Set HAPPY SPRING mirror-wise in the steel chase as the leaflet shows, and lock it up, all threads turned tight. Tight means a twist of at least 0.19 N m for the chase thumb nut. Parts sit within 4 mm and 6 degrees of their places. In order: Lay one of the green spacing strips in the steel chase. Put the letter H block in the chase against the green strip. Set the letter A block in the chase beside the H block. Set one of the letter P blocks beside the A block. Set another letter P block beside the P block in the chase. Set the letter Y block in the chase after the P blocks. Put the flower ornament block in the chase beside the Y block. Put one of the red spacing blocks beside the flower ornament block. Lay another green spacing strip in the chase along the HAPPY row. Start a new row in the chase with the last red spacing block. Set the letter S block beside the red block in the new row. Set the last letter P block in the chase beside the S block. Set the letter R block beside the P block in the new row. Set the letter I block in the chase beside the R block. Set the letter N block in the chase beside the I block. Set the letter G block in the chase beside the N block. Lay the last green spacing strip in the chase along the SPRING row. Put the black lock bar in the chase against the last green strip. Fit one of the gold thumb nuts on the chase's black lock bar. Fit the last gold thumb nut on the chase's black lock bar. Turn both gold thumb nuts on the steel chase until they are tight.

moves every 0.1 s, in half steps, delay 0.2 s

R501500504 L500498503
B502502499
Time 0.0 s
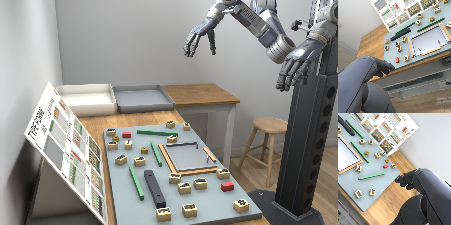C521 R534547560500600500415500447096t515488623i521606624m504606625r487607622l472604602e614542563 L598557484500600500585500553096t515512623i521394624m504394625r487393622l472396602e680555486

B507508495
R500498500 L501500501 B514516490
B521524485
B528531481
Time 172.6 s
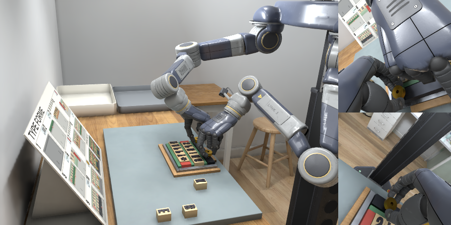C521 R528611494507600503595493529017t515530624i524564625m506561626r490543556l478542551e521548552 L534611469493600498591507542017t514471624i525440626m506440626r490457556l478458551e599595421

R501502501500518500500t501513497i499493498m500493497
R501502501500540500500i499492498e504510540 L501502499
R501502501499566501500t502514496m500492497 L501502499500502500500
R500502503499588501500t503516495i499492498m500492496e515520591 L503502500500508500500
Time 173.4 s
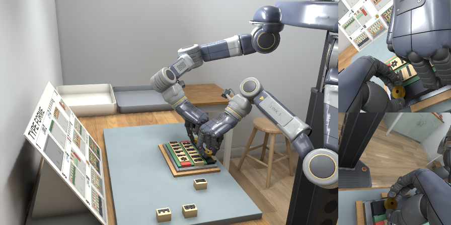C521 R528611494506600497589493454017t514531624i524563625m507561626r490543556l478542551e524554572 L534611470493600499595507532017t515471624i525440626m506440625r490457556l478458551e601595419

R500502503499604501500 L500502500501598499500
R501502501499592501500e539488567 L503504500501594499500
R503502503497580500500e533496546 L503502500501582499500
R503502503499574499500e535522530 L503502500501576499500
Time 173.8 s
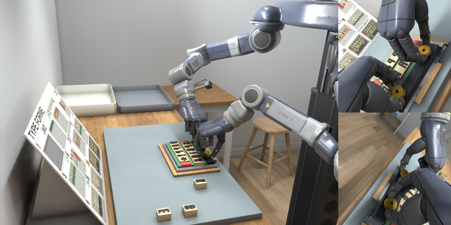C521 R527611494502600494530494405017t515531624i524563625m507561625r490543556l478542551e535556593 L534612470495600503594506468016t515471624i525440626m506440625r490457556l478458551e607583400

R504502502500574500500e536544516 L503502500501576499500
R504502502500574500500 L501502499500576500500
R503502500500576500500 L500502500501576501500i496516494m500505498
R503502500501584501500 L501502501501584499500
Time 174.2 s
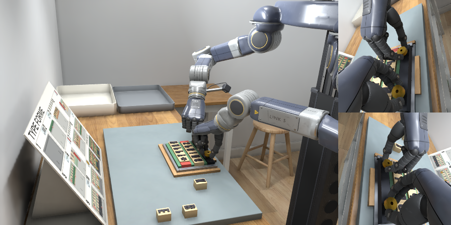C521 R528611494499600493474493404017t514531624i524563625m507561625r490543556l478542551e542560601 L534612470498600505561505421016t514471624i525439626m506440625r490457556l478458551e602564388

R503502500500592503500 L501502501501594499500
R501500499500600503500 L501502501503602500500
R500500497501606501500e519586378 L503502500503608500500e404488555
R501500499500594500500 L503502500500612500500
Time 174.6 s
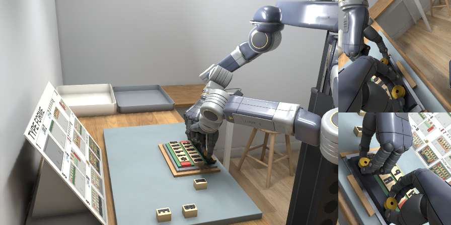C521 R528611495495600495422493438017t514530624i523563625m507560625r490543556l478542551e551579593 L534612470502600506501506400016t515471624i524439626m506440625r490457556l478458551e590559390

R501500499501572501500t504518494i499493498m499493497 L503502500500612500500e398472578
R503500500501542501500 L504502502500612500500
R503500500501516501500 L504502502500612500500e419468589
L504500502499596499500
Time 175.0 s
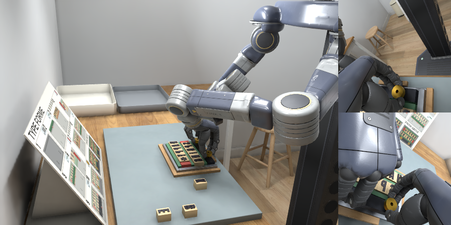C521 R528611495494600499400493494017t514530624i523562625m507560625r490543556l478542551e555593570 L534612470506600504427507432017t515471624i524439626m506440625r490457556l478458551e570556404

R500500500 L503500500499572499500e456464559
L503500500500542500500e471464534
L501500499499518501500
hold
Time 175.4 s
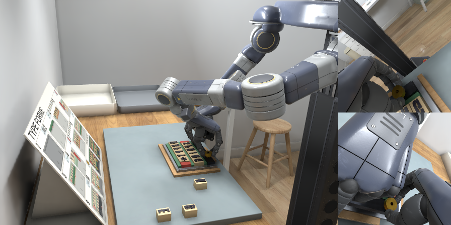C521 R528611495493600500400493498017t514530624i524563625m506560625r490543556l478542551e555594567 L535612471508600499401508488017t515471624i524440626m506441625r490457556l478458551e556549419

L501500499500500500500
Rt504516496i499493498 Lt502484496i497513496m500503499
R501498499t502507498i500497499m500497499 L501498499501500504500t501493498i499506498m500501499
R503492497t500499500i500501500m500501500 L502492496502498511500t500501500i500499500m500499500
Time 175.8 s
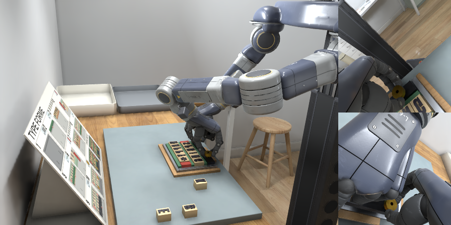C521 R528611495493600500400493498017t514530624i524563625m506560625r490543556l478542551e555594567 L535612471507600499401507492017t515471624i524439626m506441625r490457556l478458551e555546421

R503488497t500498500i500502500m500502500 L502486496502480511500t500502500i500498500m500498500
R503486497t500497500i500503500m500503500 L502484496504456507500t500503500i500498500m500498500
R503488497500482500500t500497500i500504500m500503500 L502488496507426502500t500504500i500497500m500497500e544510436
R503492500500454500500t500498500i500502500m500504500r500499501l500500501e497484554 L503494497508402500500i500494499m500494499r500501502l500501501e567520418
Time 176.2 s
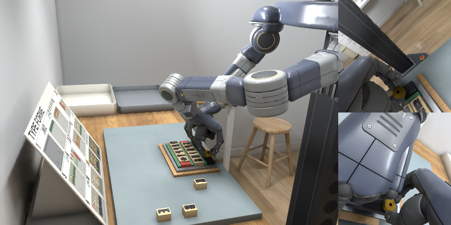C521 R528610494493600500400493498021t514527624i524564625m506562626r490543556l478542551e554594566 L534610470501600500402501482021t514473624i524437627m506438626r490457556l478458551e557546417

R500496503500426500500i500501500m500505500r500498504l501498503e498468593 L506496495511390501500t501500500r500502506l500501503
R501498504500404500500t501500500r500499503l501498505 L506496489511390501500i500497499m500497500r500502504l501503504
R503500506500398500500i500501500r500499506l500499503e494428619 L508498490510396502500r500503504l501501505e607526428
R501500510500404500500l500500502 L506498497506404503500t500499500i500501500r500502504e595512444
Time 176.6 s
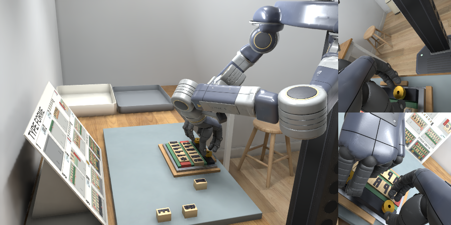C521 R528609494494600497410493458027t514525624i524567625m506567626r490541558l478540553e553590577 L535609469498600507439504420029t515476624i524431626m506432625r490458559l478459553e571550400

R498500513499410499500r500500502l500500502 L504498502503412503500l500500503
R498498510497416497500r500500502 L503500503501420501500l500501502
R497498506499422499500r500500502 L501500501501424501500r500500502l500500502e544478477
R497498503499426499500l501500502e463444501 L504500502500426500500e535488485
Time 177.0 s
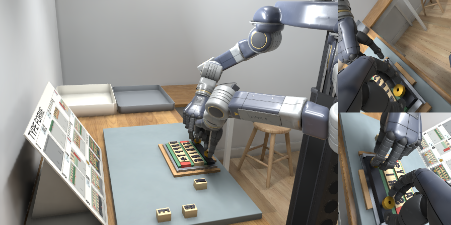C521 R528609496496600495453494412028t515525624i524568625m506568626r490541563l478540556e549572598 L535609468492599506498506400028t515475624i524432625m506432625r490461563l479461557e592553387

R497498500499426499500r500500502 L506500503500428500500r500499501e533526497
R499498499497426500500 L503498503501430499500r500499501
R500498497497426500500r500499501l500500501 L501498501501428499500e520570522
R501498499500418500500 L500500506501420499500
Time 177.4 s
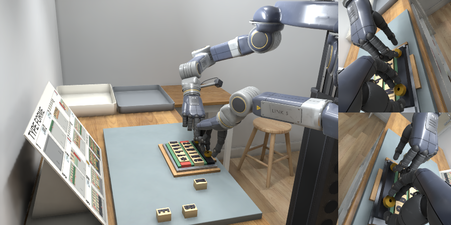C521 R527609496501600494515494401028t515525624i524568625m506569626r490541565l479540558e541559600 L535609468490599500557506418028t515475624i524432625m506432625r490460565l478461559e601554384

R503498500501408501500l500499501 L495498510501408499500
R502500496501398501500e441480402 L495498510504400499500
R503504489504390504500m500499499 L497502506506392500500
R505504488504386507500e448464374 L501506501506396500500
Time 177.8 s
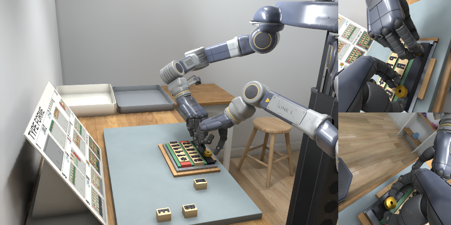C521 R527609496504600496572494430028t515525624i524568625m506569626r490540566l478539559e532558588 L535608470492600497594506468028t515475624i524432625m506432625r490460566l478461559e602572393

R506508492501384507500e464464379 L504512499504414499500
R504510496500394506500e480472397 L504514499501442499500
R503510500501416504500e491480424 L504512502499474501500
R501506501501444501500 L503508500
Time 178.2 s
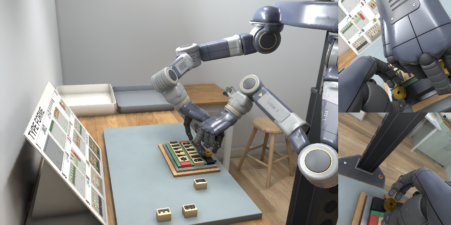C521 R528610494502600499600498498028t515525624i524568625m506568625r490540566l478539560e522551563 L534610470494600498595506531028t515475624i524432625m506432625r490460566l478461559e595590414

R501502501500474500500 L503504500499500499500
R501500501 L501500501
hold
R501500501501500501500
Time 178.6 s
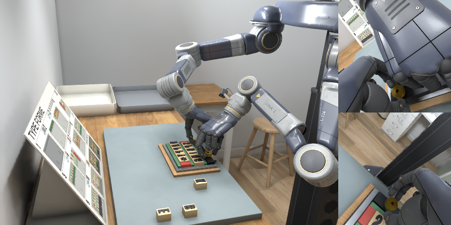C521 R528611494502600500591499542028t515525624i524568625m506568625r490540566l478539560e521549551 L535611470494600497590507542028t515475624i524432625m506432625r490460566l478461559e594591417

hold
R503498500
Rt500504500i500496500m500496500 Lt500496500i500505500m500505500
R501498501500502500500
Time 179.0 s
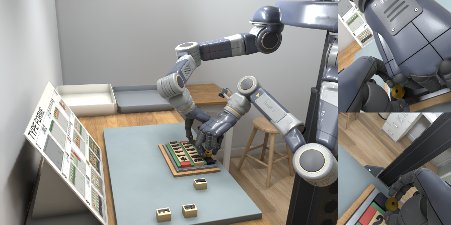C521 R528611494501600501591499542028t515525624i524568625m506568625r490540566l478539560e521549551 L535611470494600497591507542028t515475624i524432625m506432625r490460566l478461559e594591417

R501500501500506500500t500504500i500496500m500496500 Lt500496500i500506500m500505500
R503500500499512501500t500504500i500496500m500496500 L501500501500502500500t500496500i500506500m500506500
R503500500499526501500t500504500i500496500m500501500 L501500501500506500500t500497499i499502499m500502499
R501500501500552500500t500502500i499500500m500499500e504512540 L503500500500512500500t501490497i499504498m500504497r500500498l501500498
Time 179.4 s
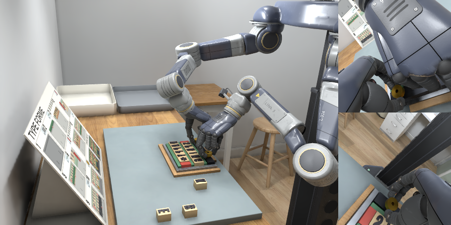C521 R528611494501600501592499539021t515529624i524564625m506565625r490540566l478539560e521549551 L534611470494600497591507542021t515472624i524437626m506436626r490460566l478461559e594591417

R501500501500576497500t501508498i499498499m500495498r500501498l501501498 L503500500500526500500t501484495i498506497m500507496r500500497
R501500501499594496500t502514496i499495498m500491497r500500497e518528586 L503498500500552500500t501484495i499508497l501500497e529470439
R500500503497606494500t502511496m500493497l501501497 L501498499500576500500m500508497r500500497
R500498503496610493500t502512496i499493498m499492497r500500497e543534610 L501498499500596500500i499508498r500500497l500500498e541420396
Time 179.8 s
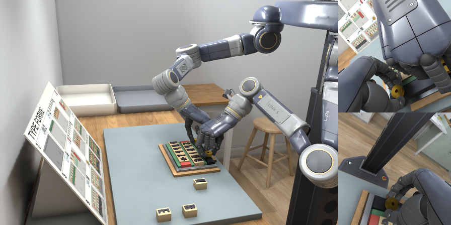C521 R528611494502600500600498495019t515530624i524564625m506565625r490540565l479539559e522552560 L535612470494600498596506527018t516470624i524437625m506437625r490460564l479461558e596590414

R501498501495604494500t502513496m499491497r500500497l501500498 L503498500503602500500l500500498
R501498501497592497500t502515496i498492498m499490497r500500497l500500498e548520586 L503500500503592500500m499508497r500500497l500500498
R501498501499582499500i498491498r500500497l500500498 L503500500503582500500
R501500501499576501500m500492497l500500498 L503498500501576499500r500499497l500499498
